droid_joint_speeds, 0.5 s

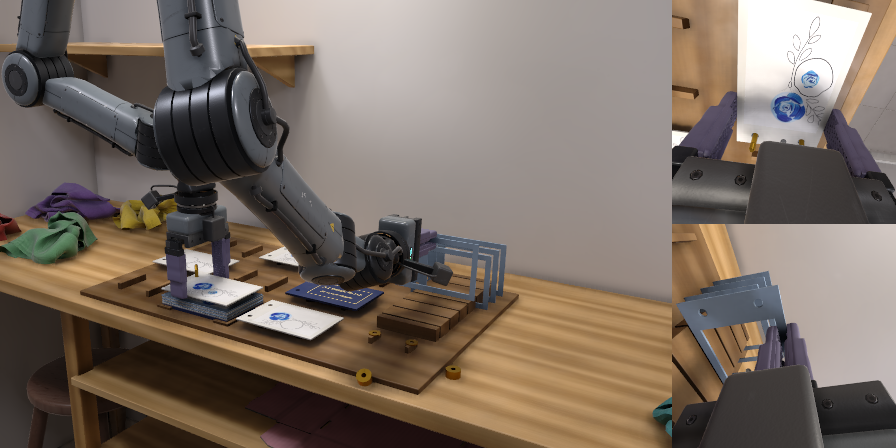R joints -7 24 -40 77 16 24 -68, 459 -131 127, 88 46 -10, 9 4 100, 8. L joints -15 26 -54 106 -8 -77 3, 152 75 48, 0 0 -100, -89 -46 0, 91. Torso joints 699. Base. Camera -214 -990 452, 49 83 -27, 86 -51 0

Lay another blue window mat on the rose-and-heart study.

[-0.26, 0.37, -0.04, 0.76, -0.24, -0.93, 0.10, 1.00, 0.01, -0.01, -0.02, -0.04, 0.01, 0.03, 0.00, 0.00, 0.000, 0.000, 0.000, 0.000]
